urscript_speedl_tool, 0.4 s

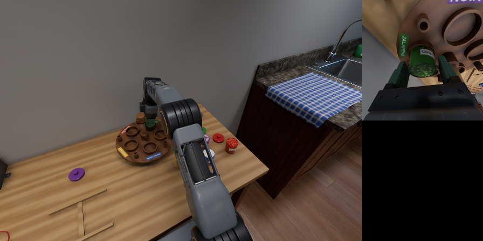R -163 553 636, -20 98 -7, 32 0 -95, 67. Base. Camera 660, 0 66 75, 100 0 0

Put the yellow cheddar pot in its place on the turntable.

speedl(in_tool([-0.005, 0.000, -0.024, 0.00, 0.00, 0.00]), a=5)
rq_move(67)
set_base([0.000, 0.000, 0.000])
